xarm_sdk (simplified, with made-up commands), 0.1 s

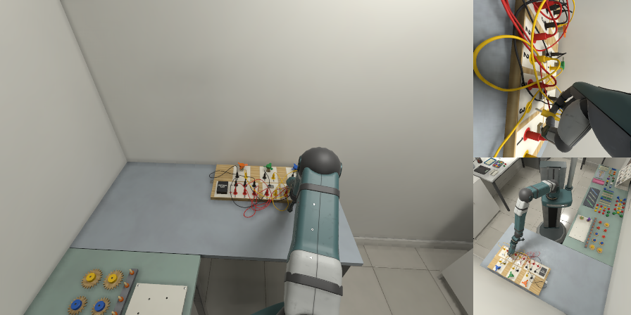R 597 -425 61, 10 -69 -71, 99 8 6, 0, tips 18 35 106, 19 56 107, 7 45 63. Base. Camera 19 141 873, 72 -29 -63, -37 -93 0
arm.set_servo_cartesian([597.4, -425.1, 61.3, 175.4, 44.4, 91.5])
arm.set_gripper_position(0)
arm.move_thumb(18.0, 35.4, 105.8)
arm.move_index(19.2, 56.2, 107.2)
arm.move_middle(6.5, 44.7, 62.7)
base.move(0.0, 0.0, 0.0)

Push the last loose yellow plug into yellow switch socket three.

arm.set_servo_cartesian([597.1, -425.3, 53.0, 175.4, 43.5, 91.0])
arm.set_gripper_position(2)
arm.move_thumb(20.0, 45.4, 100.8)
arm.move_index(20.6, 47.4, 102.6)
arm.move_middle(6.5, 44.3, 63.4)
